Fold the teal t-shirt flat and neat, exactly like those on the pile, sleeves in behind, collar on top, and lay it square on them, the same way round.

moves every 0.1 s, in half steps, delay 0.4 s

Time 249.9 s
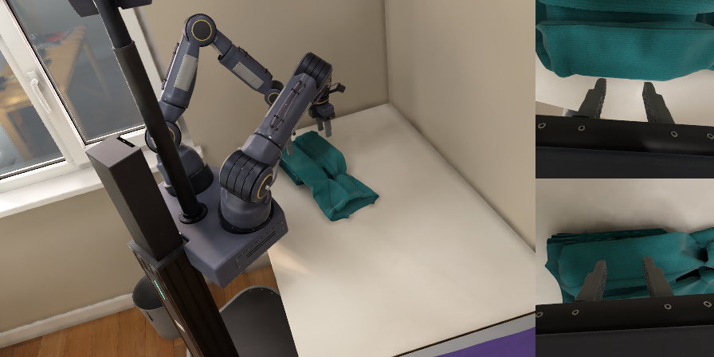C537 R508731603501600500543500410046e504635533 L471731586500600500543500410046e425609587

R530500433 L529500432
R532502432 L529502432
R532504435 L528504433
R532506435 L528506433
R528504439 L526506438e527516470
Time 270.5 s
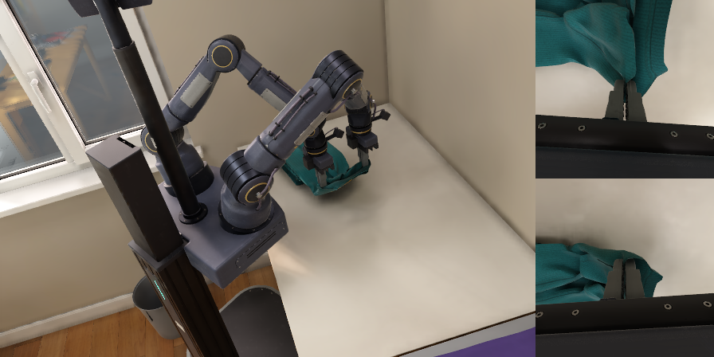C537 R532728552500600500543500410002e515619494 L496728534500600500543500410003e443616556

R478436542495500493500 L477436541497500495500
R474440550495500490500 L474440547495500493500
R470446554494500492500 L470448554494500492500
R469454558494500492500 L468454557494500492500
R469464561495500490500 L468464560495500490500
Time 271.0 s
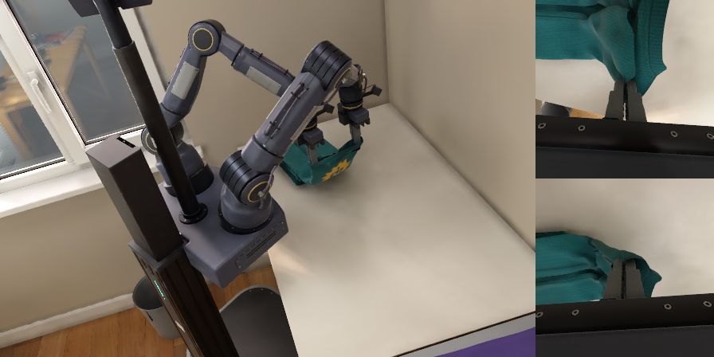C537 R528711561502600498543497410002e509613496 L492711543502600499543498410003e431605564

R468472563497500489500 L467472564497500492500
R464476567497498489500 L464476570495500490500
R464480570497498489500 L464480570497500489500
R463488571497500489500 L464488570497500489500
R465498568497500489500 L467498567497500489500
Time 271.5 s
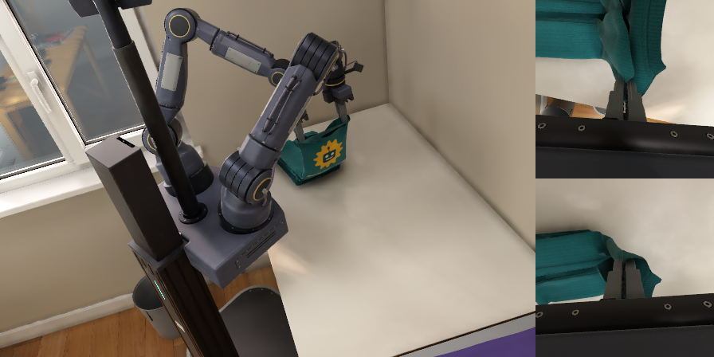C537 R521700576511599494542490410002e503612508 L484700559511599494542490410003e414598575

R468510565497500489500 L467510567497498492500
R467520567495500490500 L467518567497498492500
R468528565495500490500 L467526564495500490500
R471532560498500490500 L469532558497500489500
R470536554500500492500 L472536555498500490500
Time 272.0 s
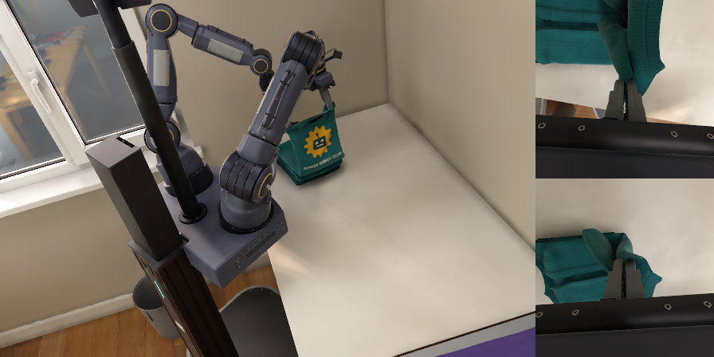C537 R512698595520597490542482411002e496618526 L475698578520597490542483411003e399596584

R474538550500500492500 L474538550500500494500
R477544544501500493500 L477544544500500494500
R480552541500498494500 L478552539
R481554536500498494500 L481554536501498496500
R483554533 L483554533501498496500
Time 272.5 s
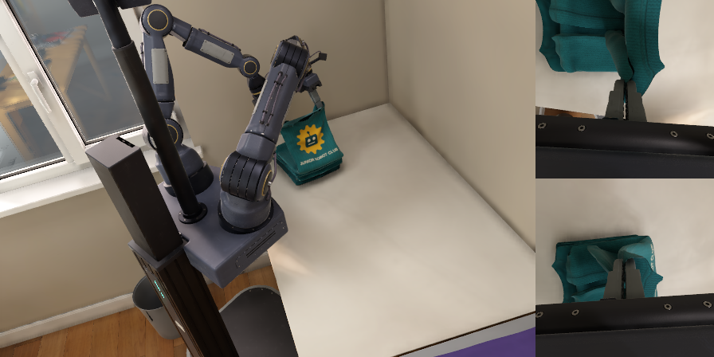C537 R504707611528595487540476411002e487629543 L468707594528595488540477411003e393599592

R486552528503500497500 L486554528
R488552522501500499500 L487552523
R488552519 L488552519
R491550516 L491548516
R495530509 L495528509
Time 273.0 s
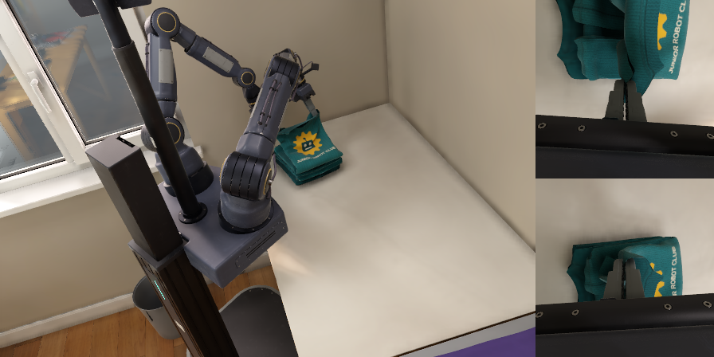C537 R499721621532594487539475412002e480643553 L463721603531594488540475412003e395606602

hold
hold
hold
L500500497
hold
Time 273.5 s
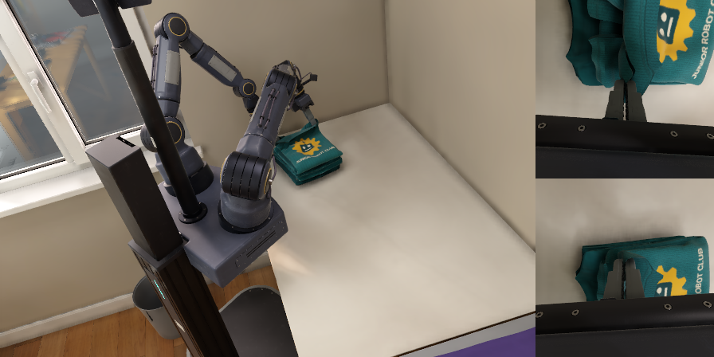C537 R497731625532594487539475412002e477653557 L461731608532594488540475412003e398611608

R501498496
R501498493
hold
R501498496
L500498497499502499500
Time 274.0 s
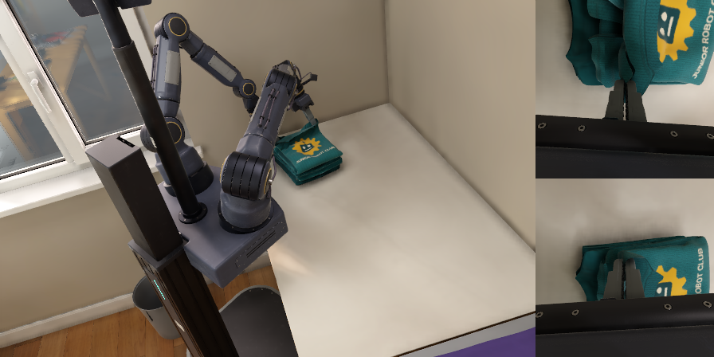C537 R497731625532594487539475412002e477653557 L461731607531594488540475412003e398611608

hold
L500498497500500500500
hold
hold
R499504501 L497504500
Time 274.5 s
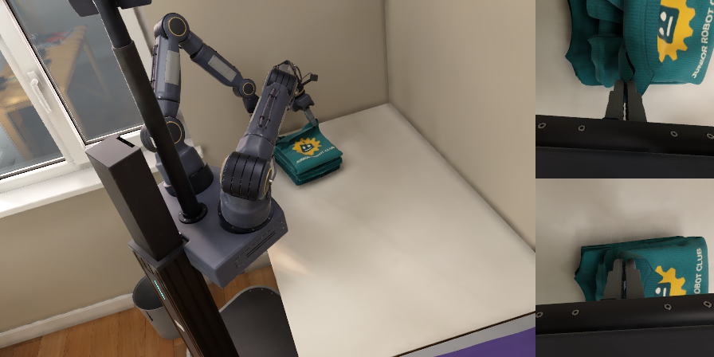C537 R498731625532594487539475412002e477652557 L461731607532594487539475411003e397612608

R495508506 L495508506
R492512509 L495512509
R493512510 L495512509
R495512509 L495512509
R493514510 L495514509
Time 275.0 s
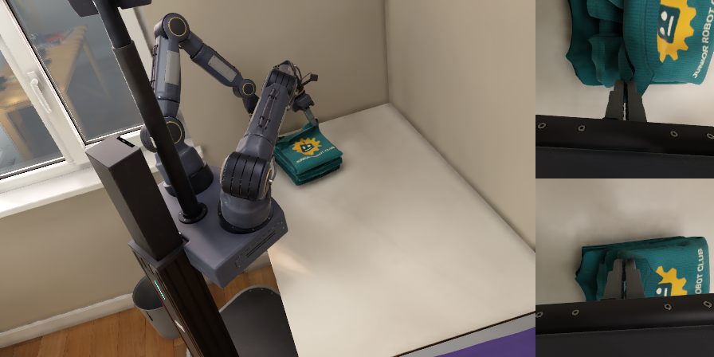C537 R497732625532594487539475412002e476654558 L460732608532594487539475412003e398612609

R493514510 L495514509
R493514510 L495512506
R495512509 L495512506
R495510506 L495510503
R497506500 L497506500
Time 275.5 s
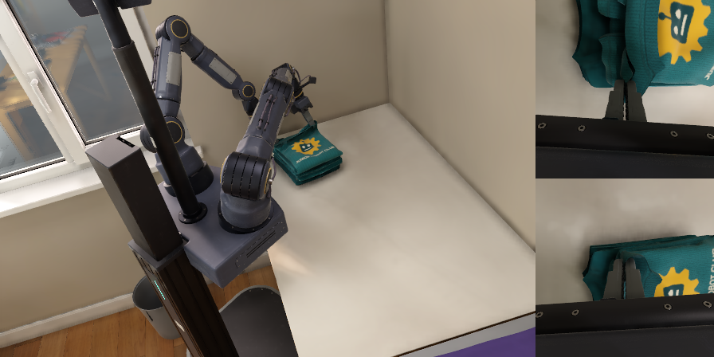C537 R495736629532594487539475412002e472662560 L459736611532594487539475411003e397615612

hold
hold
hold
hold
hold
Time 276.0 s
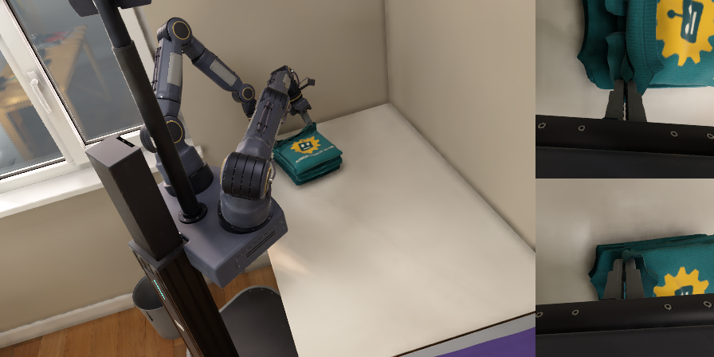C537 R494739631532594487539475412002e469668561 L458738612532594487539475412003e398617613

hold
L501498496
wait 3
R500498497500500500510 L500498497500500500510
R500498497500500500506 L500498497500500500505
R498498496500500500510 L499498499500500500509
R499498499 L499500501
R497500500500500500510 L497500503501500499515
R496502502 L497500503
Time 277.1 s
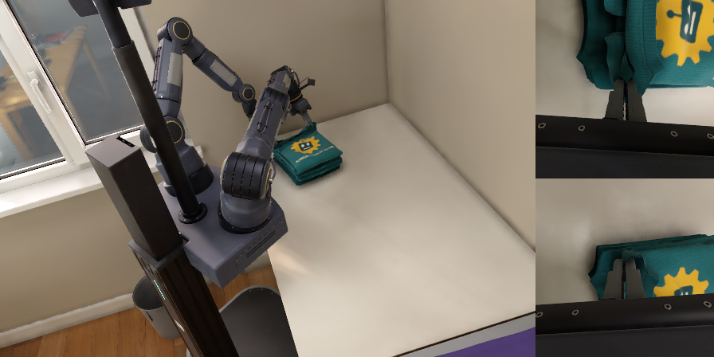C537 R495739631532594487539475412002e468669561 L458738612532594487539475412003e398617613

R497500500 L496500504500500500500
R496500499501500499500 L497500506
hold
hold
L500500497
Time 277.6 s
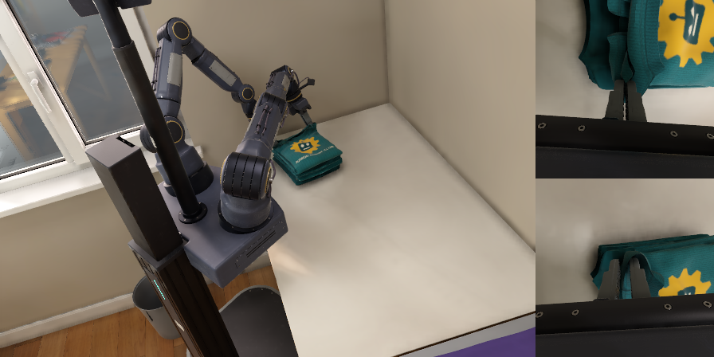C537 R494739632532594487539475412018e464676562 L458739613532594488539475411012e397617614

hold
hold
R495496509507498504506e513478498 L493496510507498504506
R490494520515498508508e531452496 L487492521517498508508
R489490525520498510500e535440491 L486490528522498509500
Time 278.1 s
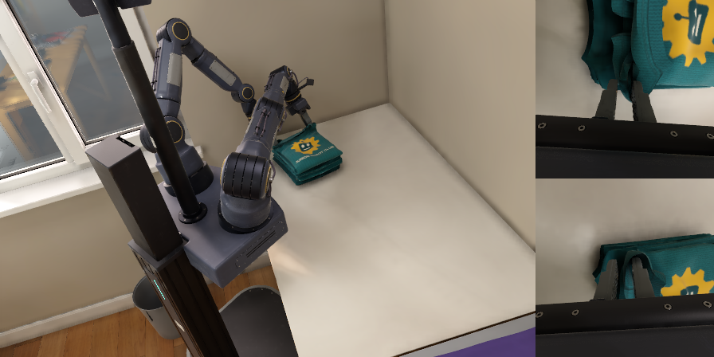C537 R494739633532594488539475411018e463676562 L458739614532594487539475412018e397618614

R484490526523498510500e533446490 L486490530522498509500
R484490526523498510500 L483492533522496512500
R484484524520496510500 L487486529520496510500
R491478510516496509500 L492478515516498509500
R496470502510498509500 L497468503512498508500
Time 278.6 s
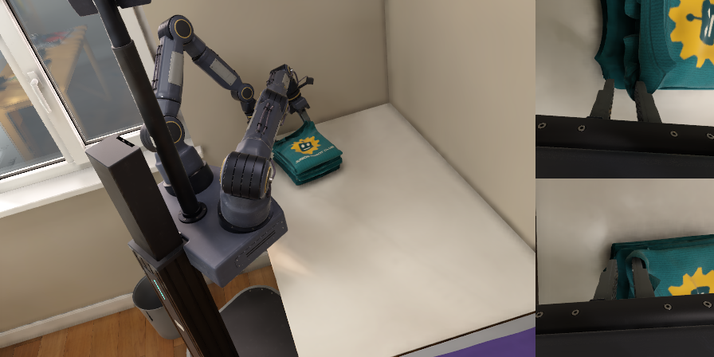C537 R492738637528596498541487410020e470665561 L455738619527596499541487410026e402613607

R501462493506500508500 L503462494506498508500
R502460489506500508500 L504460493506500508500
R502462486505498507500 L507464490505500507500
R503468484502498507497 L508472485502500507497
R507474480502500507500 L510474482502500507500
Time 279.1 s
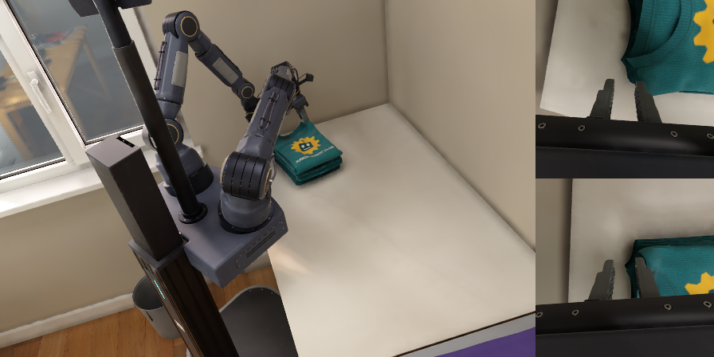C537 R489733642519597512544503410026e477655558 L453733624519597513544503410026e409606596

R510478474500500506495 L512476478502498507495
R511480470500500506500 L514480472500498506500
R510482468500500506500 L515484471500500506500
R510486468500500506500 L517488469500500506500
R511488470500500506500 L515490471500500506500
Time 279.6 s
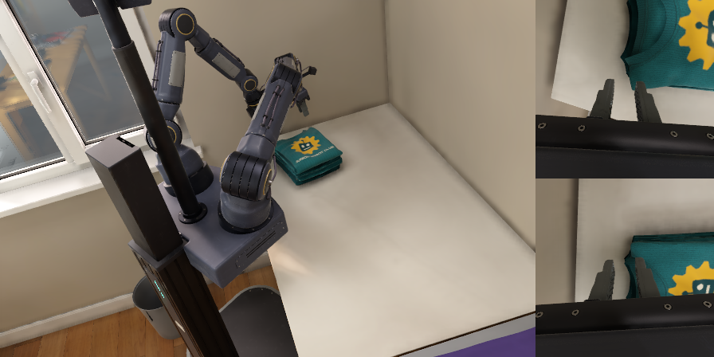C537 R490725638513598515544508410025e483645552 L455724621513598516544508410021e409602589

R507494480 L509494481
R502496491
L499498499
hold
R498498496 L498498496500500500506
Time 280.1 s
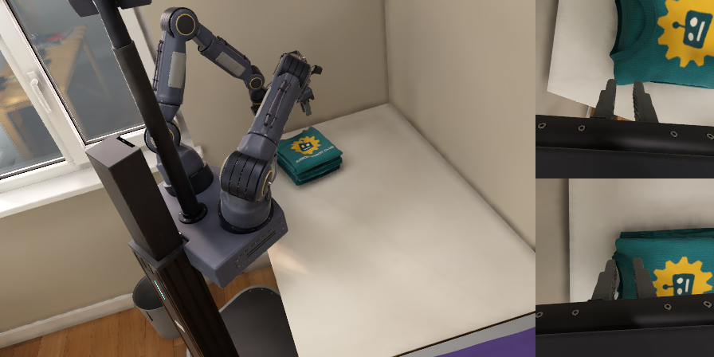C537 R493721631508598516543511411021e490639546 L459721614508598516544511411021e412600584

R493500483497500500500 L487496488500500497500
R487500472496500502500 L474494482498500496513
R483502466496500502500 L465494476498500496500
R482504463495500503503 L465494474500500494508
R482506460495500503500 L464494471500502494500
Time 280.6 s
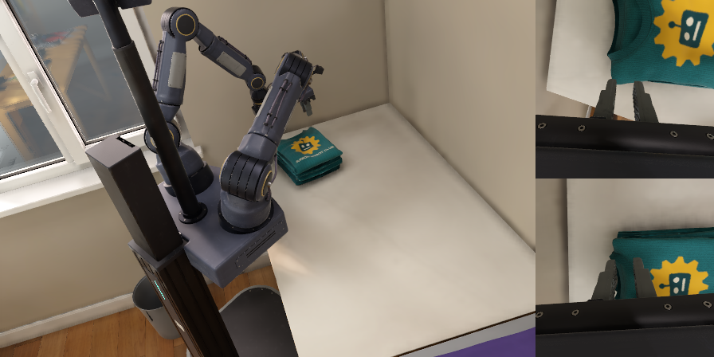C537 R493721630508598515543510411021e490638546 L459721614508598516544511411022e411600583

R481508459495500503500 L463494469500502494508
R479510460495500503500 L464496468500500494500
R479512457495500503504 L467496465498500493508
R481514459495500503500 L470496465498500493500
R481516459495500503500 L470498465498500493509
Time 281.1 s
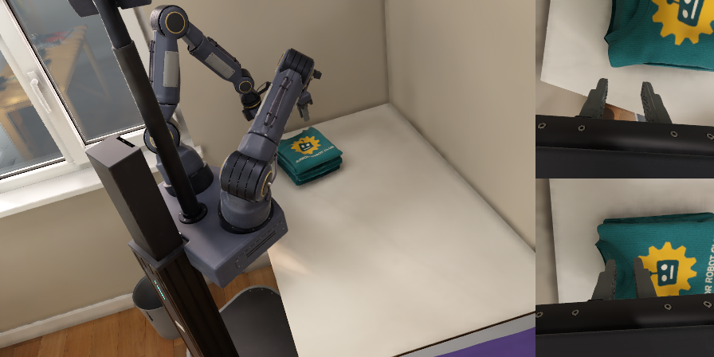C537 R489723621506599511543507410021e491633542 L450720608513598515544508410048e403596581

R481518459493500505500 L471500463500500494500
R482520460495500503500 L474500463498502496507
R482524460495500503500 L477500463498502496500
R482524463495500503503 L478500464498500493506
R484524467495500503500 L481500464
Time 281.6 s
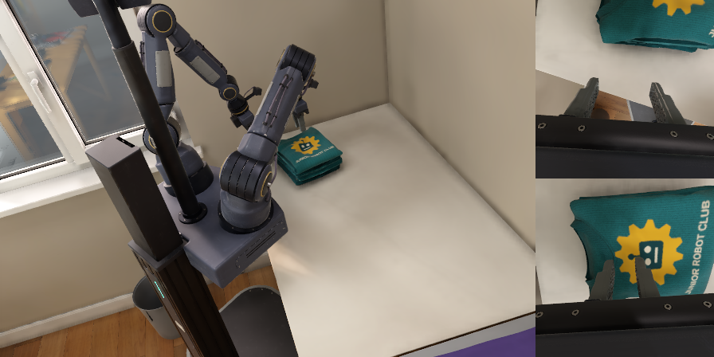C537 R484727611504600506543504410025e493630539 L442719599519597513544504410067e397592576

R487522470495498503500 L484500470498500496500
R493514481 L490500481500500497500
hold
hold
hold
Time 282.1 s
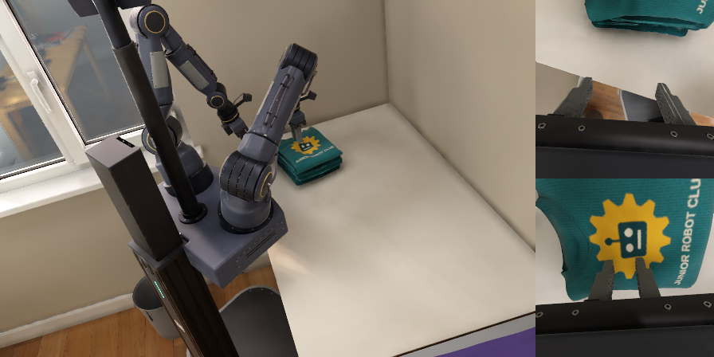C537 R480733602501600501543500410028e494630538 L436720590524596512543501410080e394590572

hold
hold
R499504499
R499510499
R500514497
R500514497
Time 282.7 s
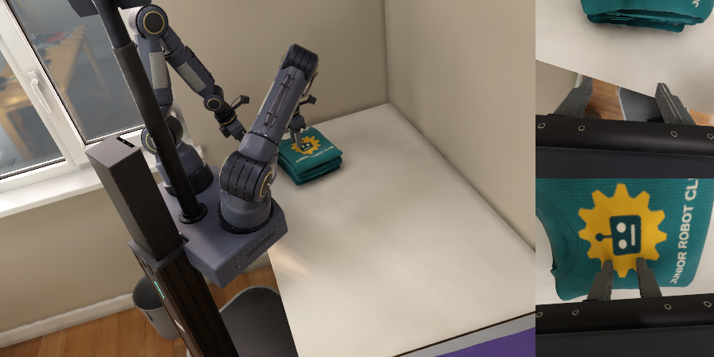C537 R479734600500600500544500410028e494630538 L435720589525596512544500410080e394590571

R500516497
R499516499
R499516499
R499516499
R500514497
